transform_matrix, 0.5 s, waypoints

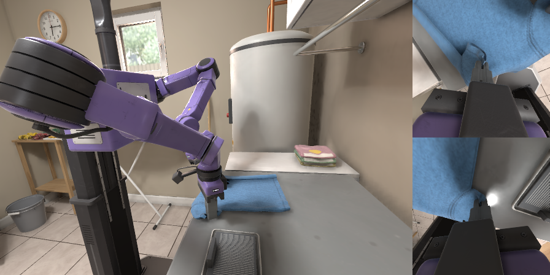R 417 -159 864, -2 4 -100, 49 -87 -5, 3. L 389 11 904, 40 0 -92, -65 -71 -28, 3. Base. Camera 525 -628 1222, -22 94 -25, 98 21 -6
right matrix: 0.871 0.491 -0.020 0.417 0.491 -0.870 0.042 -0.159 0.003 -0.047 -0.999 0.864; gripper: 0.003
left matrix: 0.647 -0.648 0.401 0.389 -0.707 -0.707 -0.001 0.011 0.284 -0.283 -0.916 0.904; gripper: 0.003
base: 0.000 0.000 0.000

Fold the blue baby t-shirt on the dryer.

right matrix: 0.870 0.493 -0.031 0.416 0.494 -0.869 0.042 -0.159 -0.007 -0.052 -0.999 0.860; gripper: 0.001
left matrix: 0.438 -0.782 0.442 0.391 -0.871 -0.492 -0.008 -0.007 0.223 -0.382 -0.897 0.886; gripper: 0.002
